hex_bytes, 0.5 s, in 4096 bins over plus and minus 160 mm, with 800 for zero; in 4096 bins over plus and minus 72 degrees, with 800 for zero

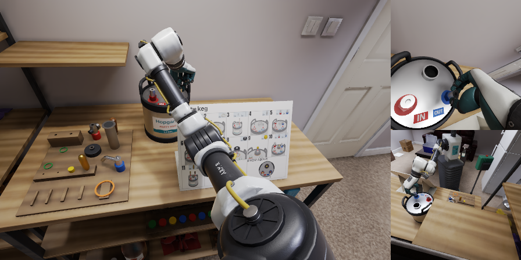R -37 373 671, 0 100 0, 41 0 91, 14, tips 14 32 124, 23 61 125, 6 61 126, -10 43 56, -22 41 51. Base. Head -56 38. Camera 609, 5 65 75, 100 -7 0

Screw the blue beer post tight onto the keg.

7E28087FF809806254C4F7F778F80D80385580C7FF855811800800800800800800800800800800800
